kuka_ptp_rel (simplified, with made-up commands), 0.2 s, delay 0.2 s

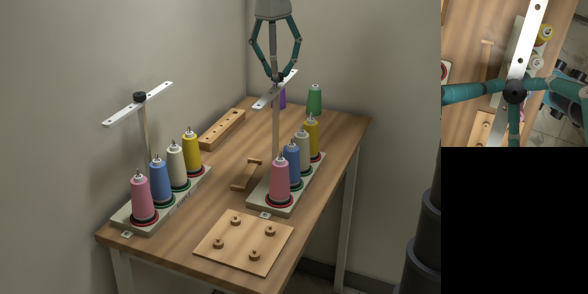R joints 100 29 -97 124 97 -91 -84, 442 -42 295, -2 -13 -99, -100 3 1, 24, tips 0 -19 198, 16 9 199, -16 8 199. Torso joints 458. Base. Camera -115 875 714, 54 -68 -50, -79 -61 -4

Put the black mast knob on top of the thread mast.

PTP_REL {A1 -0.45, A2 -0.03, A3 -0.36, A4 0.12, A5 -0.64, A6 0.28, A7 0.17}
GRIP(9.0)
SET_index({index_x 0.5, index_y -1.3, index_z -0.4})
SET_middle({middle_x -0.2, middle_y 0.9, middle_z 0.8})
